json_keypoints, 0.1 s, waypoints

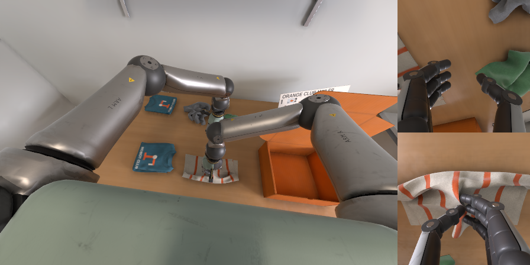R 346 -26 876, 0 0 -100, -6 100 0, 0, tips 0 -6 144, 23 3 145, 0 10 148, -23 4 145. L 563 -29 919, 0 0 -100, 91 -42 0, 46, tips 0 33 145, 23 -31 147, 0 -31 147, -23 -31 146. Base. Head 7 57. Camera 125 8 1564, 53 7 -84, 13 -99 0
{"right": {"points": [346.7, -26.0, 995.7, 346.8, -36.2, 875.7, 345.6, -16.3, 875.7], "thumb": [0.0, -6.3, 143.6], "index": [23.0, 3.3, 145.1], "middle": [0.0, 10.5, 147.6], "ring": [-23.0, 4.0, 145.1]}, "left": {"points": [562.9, -29.2, 1038.6, 592.9, -42.5, 918.6, 533.3, -15.1, 918.6], "thumb": [0.0, 32.6, 144.7], "index": [23.0, -31.1, 146.6], "middle": [0.0, -30.7, 146.6], "ring": [-23.0, -31.1, 146.5]}, "base": [0.0, 0.0, 0.000], "head": [0.129, 0.999]}

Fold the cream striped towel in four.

{"right": {"points": [346.0, -27.3, 981.7, 345.5, -35.9, 861.6, 344.2, -16.0, 861.8], "thumb": [0.0, -0.1, 140.4], "index": [23.0, 3.4, 144.9], "middle": [0.0, 2.5, 145.0], "ring": [-23.0, 3.8, 145.1]}, "left": {"points": [562.3, -28.8, 1038.7, 592.1, -42.1, 918.7, 532.8, -14.8, 918.7], "thumb": [0.0, 32.7, 144.7], "index": [23.0, -31.5, 146.6], "middle": [0.0, -30.0, 146.5], "ring": [-23.0, -31.6, 146.4]}, "base": [0.0, 1.0, 0.000], "head": [0.130, 0.998]}
